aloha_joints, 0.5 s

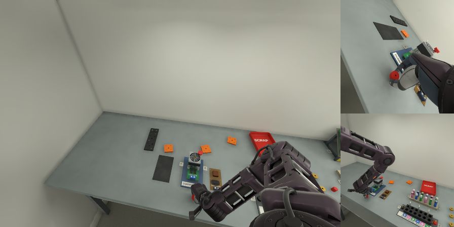R joints 46 57 -122 110 -18 -61 125, 308 -240 21, 0 0 -100, 99 -15 0, 9, tips 13 24 104, 13 56 105, 6 36 56, -8 33 51, -18 33 46. Torso joints 879. Base. Camera 127 -37 758, 69 -30 -66, -41 -91 0
[0.807, 0.995, -2.123, 1.923, -0.306, -1.061, 2.174, 0.12, 0.013, 0.024, 0.104, 0.013, 0.056, 0.105, 0.006, 0.036, 0.056, -0.008, 0.033, 0.051, -0.018, 0.033, 0.046, 0.879, 0.000, 0.000, 0.000]

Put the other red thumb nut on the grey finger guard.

[1.074, 1.153, -2.109, 2.094, -0.053, -0.994, 1.936, 0.00, 0.014, 0.031, 0.102, 0.013, 0.048, 0.103, 0.006, 0.037, 0.054, -0.008, 0.034, 0.049, -0.017, 0.034, 0.044, 0.880, 0.000, 0.000, 0.000]
